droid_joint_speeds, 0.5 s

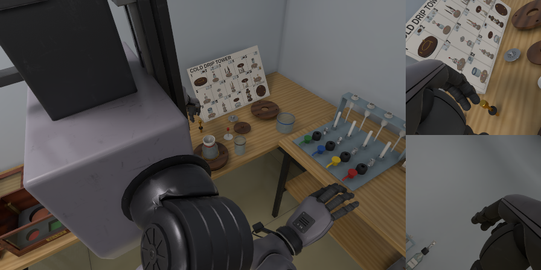R joints -35 12 138 146 8 -149, 399 -185 339, 87 -8 -49, 50 20 84, 96, tips 15 -12 123, 26 105 124, 5 106 125, -16 106 122, -40 102 103. L joints -30 49 112 6 -61 74, 351 524 183, 0 0 -100, -73 -69 0, 40, tips 15 -20 124, 23 -75 125, 5 -76 125, -11 -40 65, -27 -38 59. Torso joints 548. Base. Camera 17 -338 925, 28 67 -69, 88 -47 -10

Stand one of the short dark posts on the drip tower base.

[0.00, 0.00, 0.00, 0.00, 0.00, 0.00, 0.00, 0.000, 0.000, 0.000, 0.000, 0.000, 0.000, 0.000, 0.000, 0.000, 0.000, 0.000, 0.000, 0.000, 0.000, 0.000, -0.24, 0.61, -0.51, 0.36, 0.62, 0.37, 0.69, 0.001, -0.018, -0.004, -0.001, 0.009, -0.001, 0.000, 0.006, -0.002, 0.000, -0.001, -0.002, 0.000, 0.000, -0.003, 0.000, 0.000, 0.000, 0.000]
